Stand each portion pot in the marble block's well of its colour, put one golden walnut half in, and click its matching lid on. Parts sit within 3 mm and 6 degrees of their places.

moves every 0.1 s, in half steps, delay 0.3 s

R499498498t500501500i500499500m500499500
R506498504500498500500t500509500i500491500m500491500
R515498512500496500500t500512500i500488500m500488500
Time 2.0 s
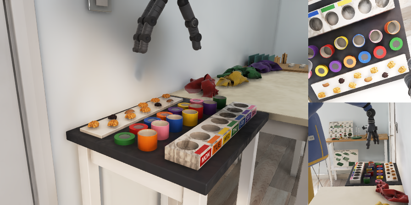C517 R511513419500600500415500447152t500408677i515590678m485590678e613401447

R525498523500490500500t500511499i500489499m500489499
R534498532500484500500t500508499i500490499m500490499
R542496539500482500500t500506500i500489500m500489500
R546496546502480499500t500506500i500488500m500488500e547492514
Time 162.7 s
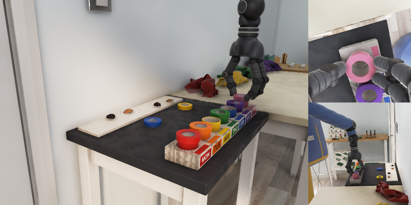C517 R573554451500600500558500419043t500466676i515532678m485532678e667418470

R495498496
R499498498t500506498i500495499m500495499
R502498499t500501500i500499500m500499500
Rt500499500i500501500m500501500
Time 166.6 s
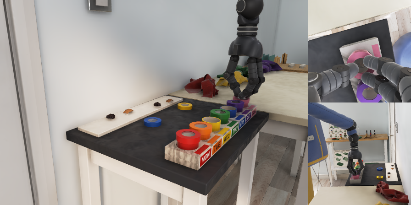C517 R572552451500600500558500419004t500487674i515514677m485513676e666417469

R438492518500508500500i500511500m500512500e447500498
R417498526500512500500e427504497
R407498529502514499500
R405498530503516501500
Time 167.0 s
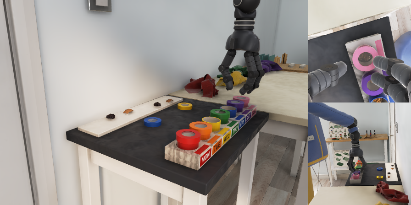C517 R566548453500600500556500417051t500462677i515536678m485536678e660415468

R404504528501516502500
R410516530501514502500e419528496
R420534527503514501500e422536497
R434550520503512501500e436546501
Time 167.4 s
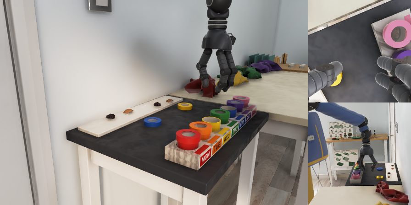C517 R546549460501600499546499411056t500460676i515538678m485539678e641418467

R459552512501510502500e458546506
R484542504501506502500
R499524498
hold
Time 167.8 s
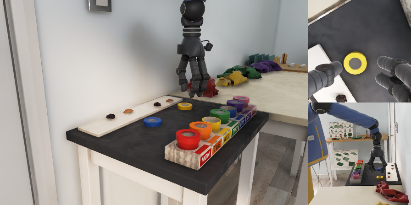C517 R529557466501600499537499407056t500460676i515538678m485539678e627426466

R501498497503502501500
hold
R499498498500500500500
hold
